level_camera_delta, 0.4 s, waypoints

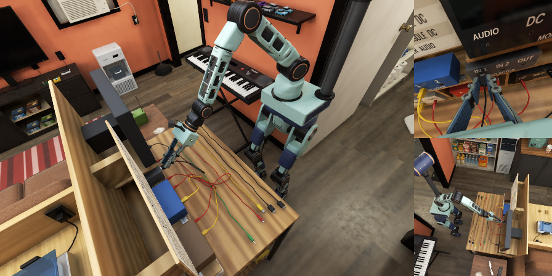R -255 701 502, -63 63 -45, -58 0 82, 19. Base. Camera 889, -8 74 66, 99 11 0

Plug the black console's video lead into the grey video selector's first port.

R495500496500500500481
